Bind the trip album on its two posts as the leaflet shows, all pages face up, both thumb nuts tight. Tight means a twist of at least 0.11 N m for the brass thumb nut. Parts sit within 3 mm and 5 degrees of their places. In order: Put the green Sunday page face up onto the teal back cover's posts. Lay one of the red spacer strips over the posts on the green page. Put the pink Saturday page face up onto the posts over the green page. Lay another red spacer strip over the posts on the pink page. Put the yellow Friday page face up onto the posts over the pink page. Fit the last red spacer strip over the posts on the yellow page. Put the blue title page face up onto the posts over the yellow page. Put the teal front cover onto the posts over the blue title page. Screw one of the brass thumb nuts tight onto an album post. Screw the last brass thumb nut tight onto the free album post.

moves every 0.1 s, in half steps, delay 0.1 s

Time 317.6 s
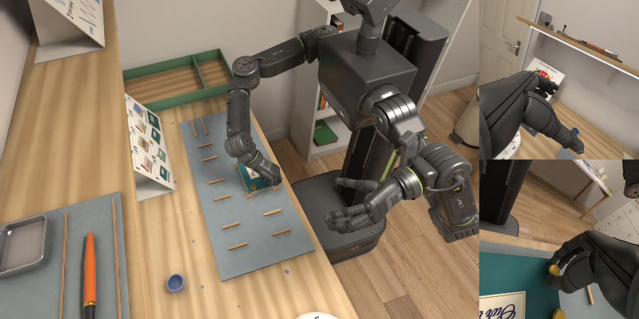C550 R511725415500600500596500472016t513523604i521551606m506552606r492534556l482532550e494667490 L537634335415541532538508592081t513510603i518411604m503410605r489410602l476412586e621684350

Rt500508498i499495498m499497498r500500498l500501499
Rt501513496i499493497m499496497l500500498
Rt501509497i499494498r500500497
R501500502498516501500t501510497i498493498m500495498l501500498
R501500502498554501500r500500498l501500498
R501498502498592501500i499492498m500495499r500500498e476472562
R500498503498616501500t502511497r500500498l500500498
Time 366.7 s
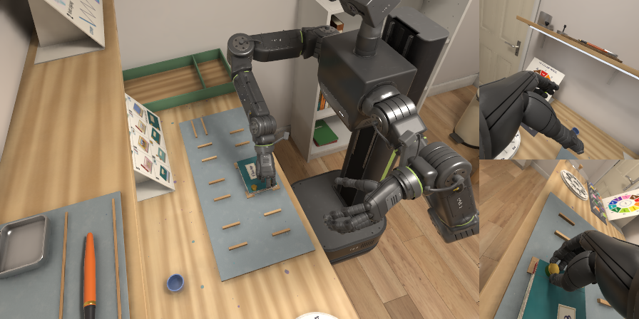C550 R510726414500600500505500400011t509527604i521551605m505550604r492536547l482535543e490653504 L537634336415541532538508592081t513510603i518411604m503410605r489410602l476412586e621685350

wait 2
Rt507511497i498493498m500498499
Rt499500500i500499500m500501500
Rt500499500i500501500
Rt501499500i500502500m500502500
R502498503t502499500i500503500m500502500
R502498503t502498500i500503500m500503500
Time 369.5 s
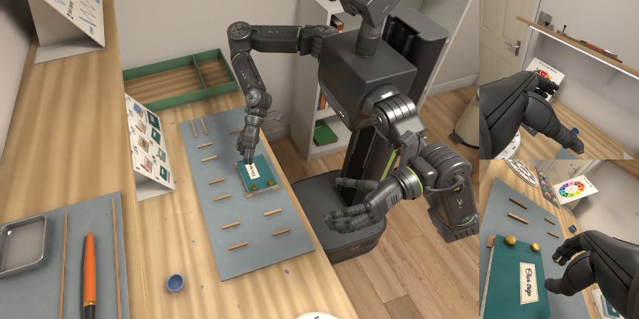C550 R493712432486597480470477408030t512518604i521561606m505560605r492534556l482533550e489657532 L537634336415541532538508592081t513510603i518411604m503410605r489410602l476412586e621685350

R439472566478538511500e524522577
R442472567478536511500
R442472567477536512500
R442472567477538512500
R441472565477538512500
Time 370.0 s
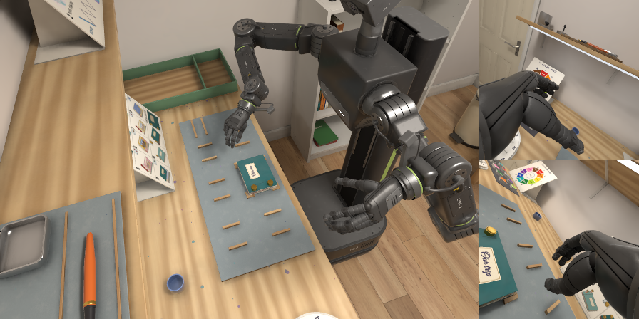C550 R481706444473592471451460423030t512518604i521561606m505560605r492534556l482533550e495663550 L537634336415541532538508592081t513510603i518411604m503410605r489410602l476412586e621685350

R441472565477538512500
R446474559478534511500
R455478550481530509500e520508535
R469484535488520507500
R483490520
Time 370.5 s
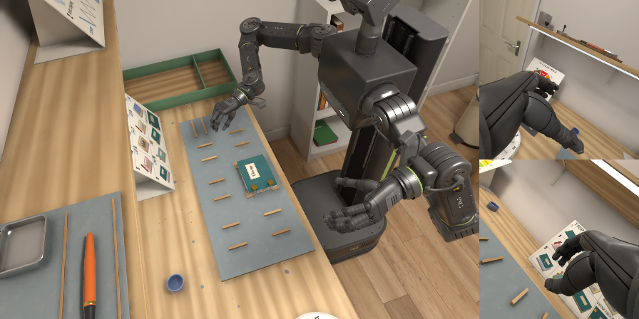C550 R468700457457584465437445445030t512518604i521561606m505560605r492534556l482533550e501667560 L537634336415541532538508592081t513510603i518411604m503410605r489410602l476412586e621685350

hold
hold
hold
hold
hold
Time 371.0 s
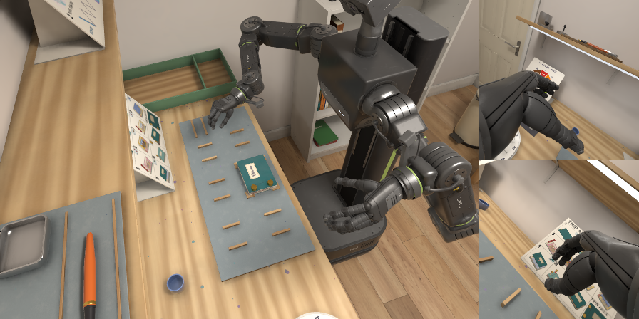C550 R465699459454582465435443450030t512518604i521561606m505560605r492534556l482533550e502667562 L537634336415541532538508592081t513510603i518411604m503410605r489410602l476412586e621684350

hold
hold
hold
hold
hold
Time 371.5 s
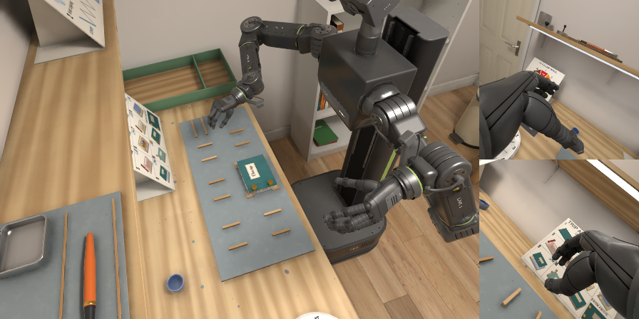C550 R465699459454582465435443450030t512518604i521561606m505560605r492534556l482533550e502667562 L537634336415541532538508592081t513510603i518411604m503410605r489410602l476412586e621685350

done
